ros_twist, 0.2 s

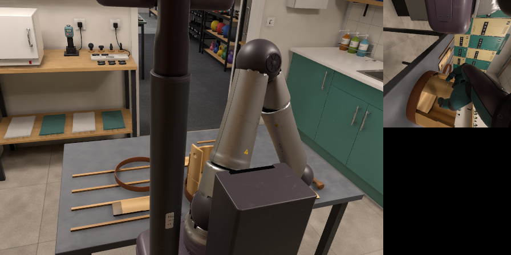R 264 -148 102, 79 4 -62, -6 100 -2, 30, tips 15 15 125, 15 78 126, 6 43 74, -10 40 66, -22 39 59. Base. Camera -422 251 729, 83 -30 -47, -31 -95 7

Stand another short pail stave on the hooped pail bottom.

twist: {linear: {x: -0.014, y: -0.144, z: 0.012}, angular: {x: -0.28, y: 0.30, z: 0.60}}
gripper: {position: 0.023}
thumb: {thumb_x: 0.000, thumb_y: 0.013, thumb_z: -0.005}
index: {index_x: 0.000, index_y: -0.016, index_z: -0.005}
middle: {middle_x: 0.000, middle_y: 0.000, middle_z: -0.011}
ring: {ring_x: 0.000, ring_y: 0.000, ring_z: -0.011}
little: {little_x: 0.004, little_y: 0.000, little_z: -0.010}
cmd_vel: {linear: {x: 0.000, y: 0.000}, angular: {z: 0.00}}
